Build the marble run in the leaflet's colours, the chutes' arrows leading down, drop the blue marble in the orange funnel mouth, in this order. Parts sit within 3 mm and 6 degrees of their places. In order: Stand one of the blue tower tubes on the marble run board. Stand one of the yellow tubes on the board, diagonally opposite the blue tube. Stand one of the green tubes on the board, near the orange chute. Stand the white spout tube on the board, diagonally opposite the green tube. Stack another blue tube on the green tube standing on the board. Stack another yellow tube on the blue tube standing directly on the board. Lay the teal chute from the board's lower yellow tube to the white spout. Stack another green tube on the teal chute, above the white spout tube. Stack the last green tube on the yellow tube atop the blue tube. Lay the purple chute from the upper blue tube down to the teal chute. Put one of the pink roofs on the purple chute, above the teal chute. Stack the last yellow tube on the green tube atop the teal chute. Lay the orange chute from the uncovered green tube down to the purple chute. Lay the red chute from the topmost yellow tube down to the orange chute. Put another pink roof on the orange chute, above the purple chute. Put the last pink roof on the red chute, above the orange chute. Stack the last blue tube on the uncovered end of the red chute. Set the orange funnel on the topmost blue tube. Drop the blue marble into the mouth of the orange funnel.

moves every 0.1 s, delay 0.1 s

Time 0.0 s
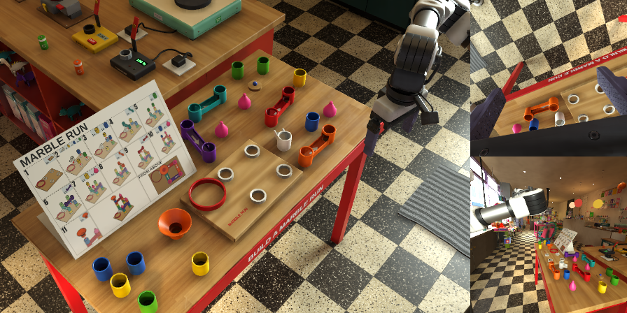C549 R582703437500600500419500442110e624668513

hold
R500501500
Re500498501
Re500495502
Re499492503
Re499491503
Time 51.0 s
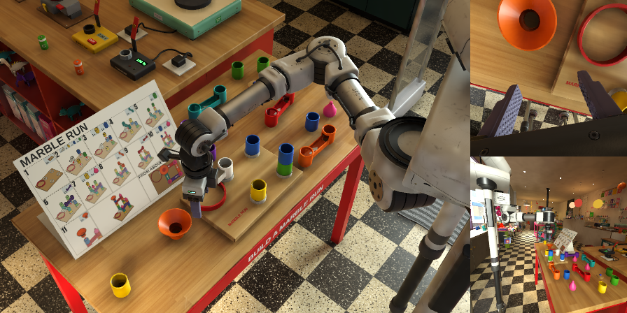C549 R476756431500600499519501598068e552684483

R450511457
R450512457
R449513458
R451513459
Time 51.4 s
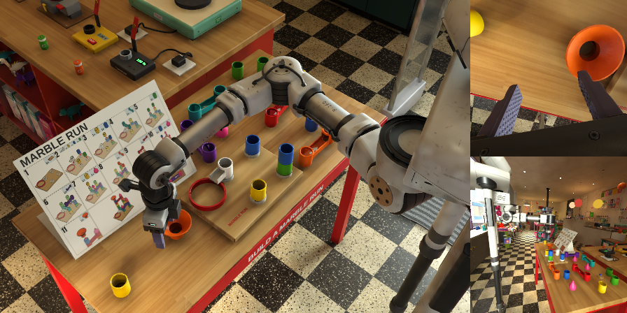C549 R455761413501600499519501598068e526689471

R453512461
R459512466
R466512472
R474512480
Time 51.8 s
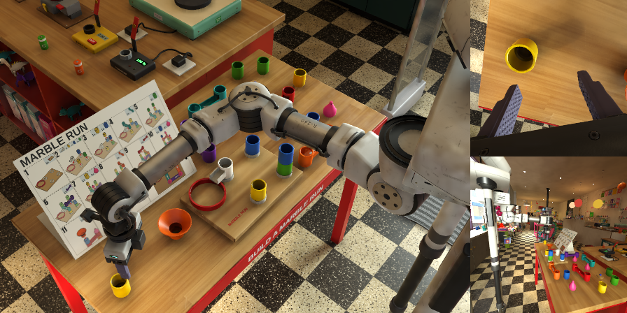C549 R437767397502600499519500598068e508693454

R482511486
R489509493
hold
hold
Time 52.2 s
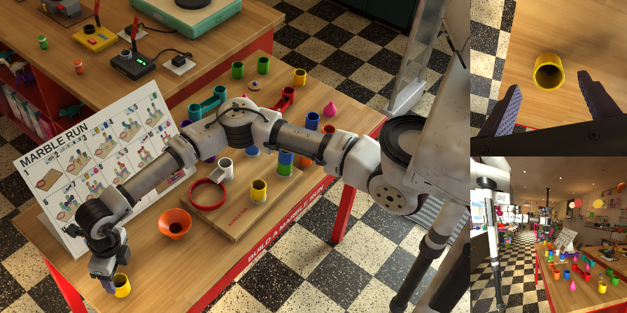C549 R431772392501600499519501598068e501696444

hold
R500500500
R500506500
R500517500501500500500
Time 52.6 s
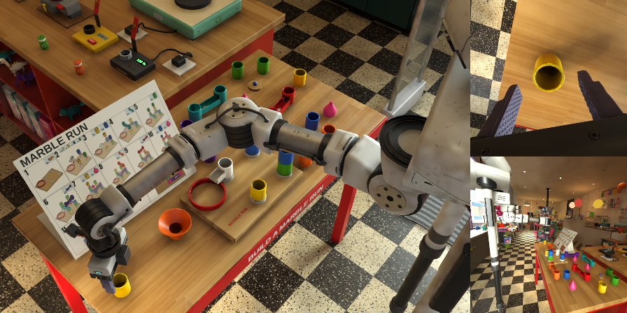C549 R431772392501600499519501598068e501696444

R501525500
R501528499
R500524500
R500517500
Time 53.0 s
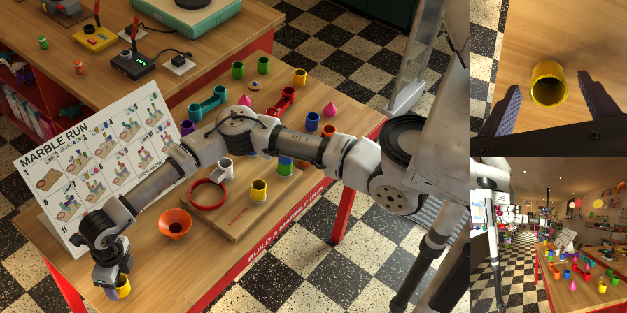C549 R431782392501600500519500598068e501700443

R500509500
R500503500
hold
hold
R500500500500500500460
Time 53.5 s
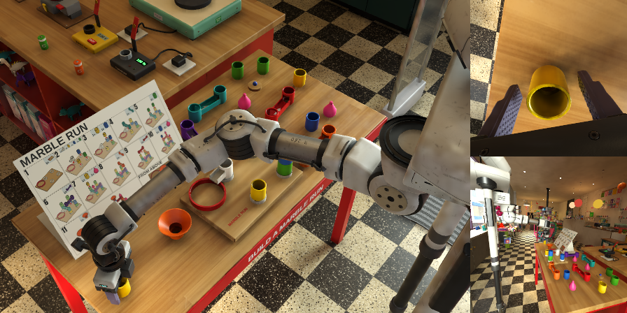C549 R431785392501600500519500598068e501703442

R500500500500500500460
R500500500500500500460
hold
R500500500500500500460
R500500500500500500460
R500500500500500500490
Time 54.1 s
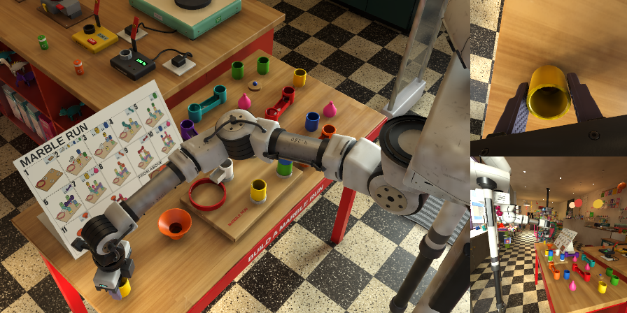C549 R431785392501600500519500598041e501703442

R500500500500500500490
R503495502500500500490
R508484506
R518474513
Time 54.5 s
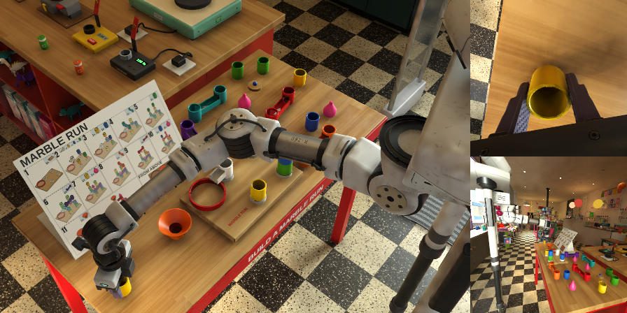C549 R431785392501600500519500598041e501703443

R530468520
R539467526499500500500
R544467529e538483544
R545468530
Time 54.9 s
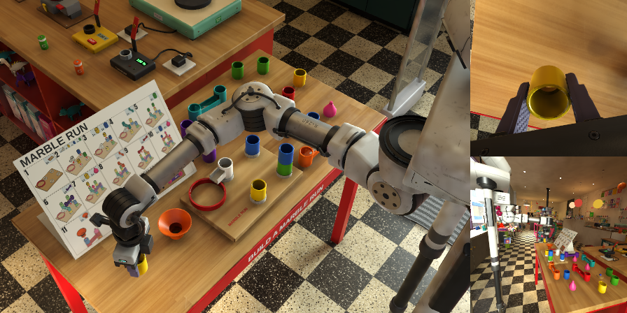C549 R444770401499600499519501598041e510695456

R542471528
R538476525
R532481521
R525488517
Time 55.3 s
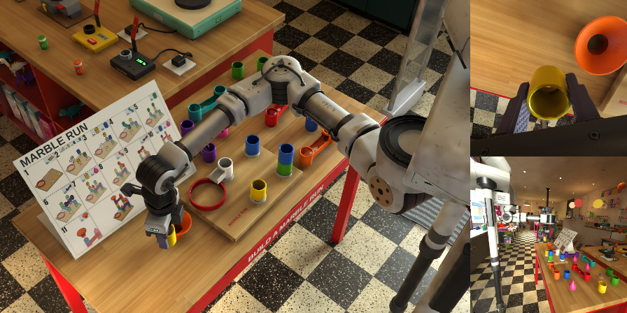C549 R461759412499600499519501598041e526688471

R518495513
R512500508
hold
hold
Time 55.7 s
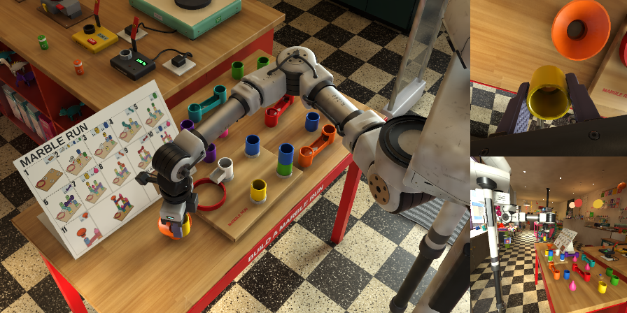C549 R467757417499600499519501598041e534686476

hold
B500499500
B500495500
B501490500
B502485500
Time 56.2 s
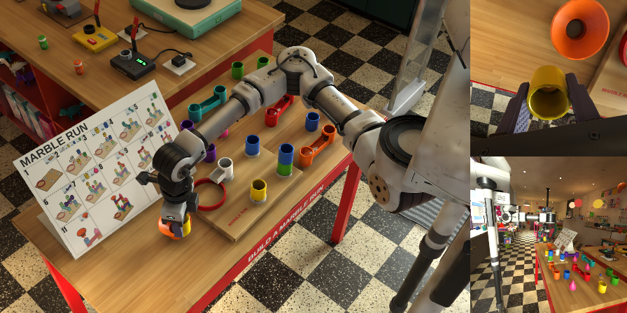C549 R467757417499600499519501598041e535686477

B503480500
B503475500
B503471500
B503467500
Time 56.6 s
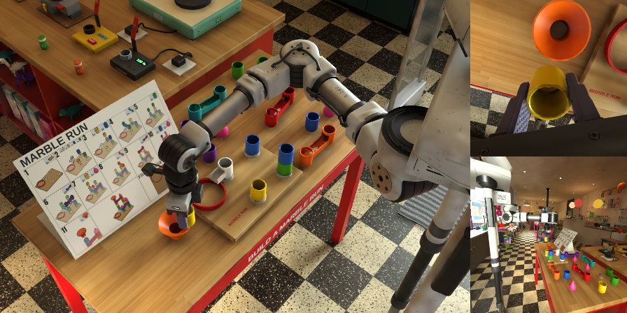C549 R470757423500600499519501598041e537686484

B504464500
B504461501
B505458501
B505456500
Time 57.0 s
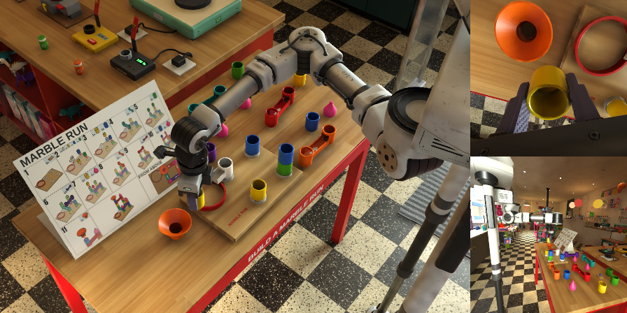C549 R476757438499600499519501598041e543686498

B505455500
B505455500
B505456500
B505456500
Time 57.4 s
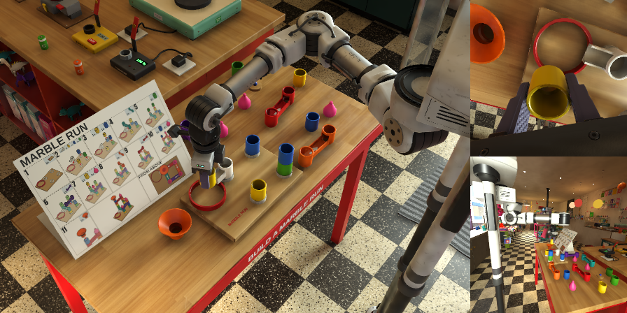C549 R483757456499600499519501598041e550686515

B504458500
B504459500
B504462500
B504465501
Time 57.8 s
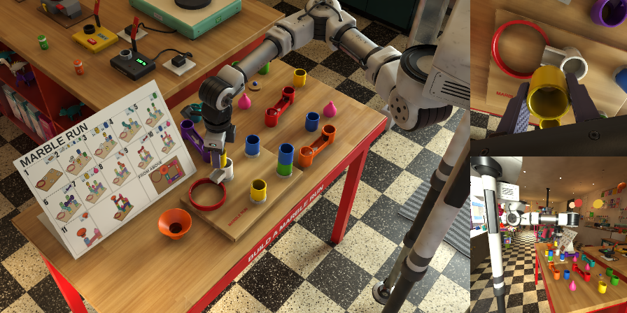C549 R489757472499600499519501598041e556686532

B504469501
B503473500
B502478500
B502483500
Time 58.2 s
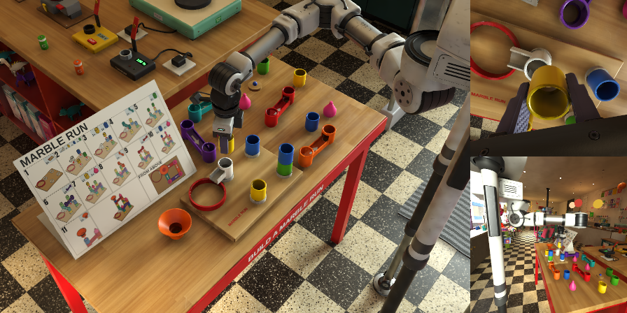C549 R494757485499600499519501598041e561686544

B502488500
B501493500
hold
hold
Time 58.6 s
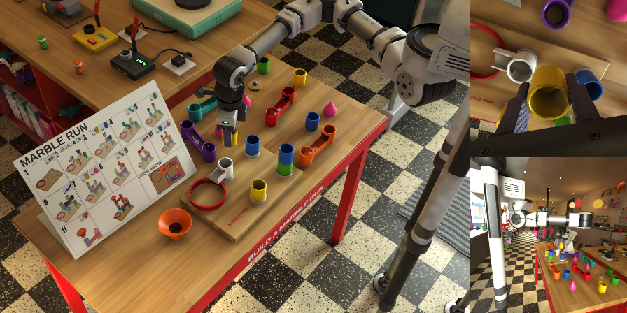C549 R496757490499600499519501598041e563686549

hold
hold
hold
hold
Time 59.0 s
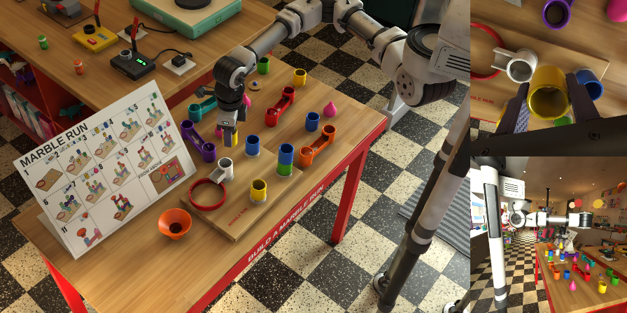C549 R496757490499600499519501598041e563686549

hold
R508500506
R518500513
R525500518
R528501520
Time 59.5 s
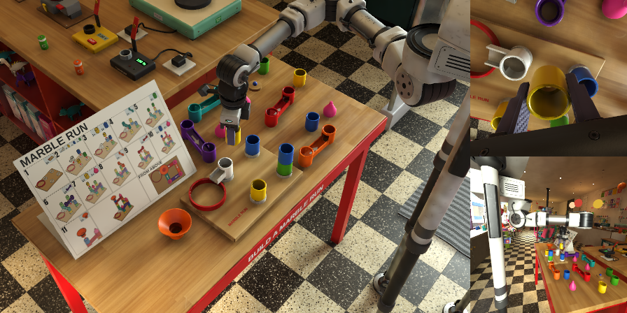C549 R499757492499600499519501598041e567685551

R526503518
R521505515
R515506511
R510507508
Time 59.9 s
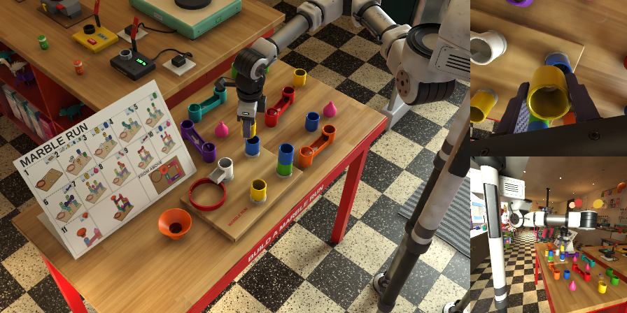C549 R510758499499600499519501598041e579685556

R505505503
hold
R500500500
hold
